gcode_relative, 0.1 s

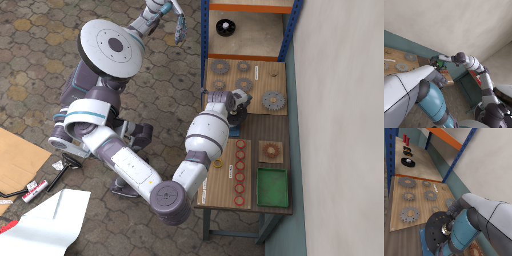R 639 31 949, 0 1 -100, 66 76 0, 93, tips 22 2 155, 33 113 155, 8 118 155. L 296 269 1151, -40 -86 -32, -92 35 20, 119, tips 21 14 152, 30 -130 154, 6 -130 154. Base. Camera 604 -826 2341, -9 47 -88, 99 14 -2

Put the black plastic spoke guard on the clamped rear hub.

T1 G91 G1 X0.0 Y0.0 Z-6.1 A0.0 B0.0 C0.0 S77.8
